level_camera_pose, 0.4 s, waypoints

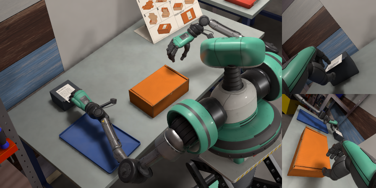R 105 1186 1428, -22 97 -10, -88 -24 -40, 35, tips 15 22 124, 21 72 125, 4 72 126, -12 73 121, -28 75 110. L -398 1277 1271, -54 65 53, 45 76 -47, 16, tips 15 -25 124, 15 -68 126, 6 -44 75, -10 -40 66, -21 -39 60. Base. Camera 2140, -5 70 71, 100 6 0
R526797607478597490412476460035t500500500i500500500m500500500r500500500l500500500 L400819568446565553545576453016t500500500i500500500m500500500r500500500l500500500 B500500500

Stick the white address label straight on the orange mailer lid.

R526797607478597490412476460036 L397819571446565553545576453016
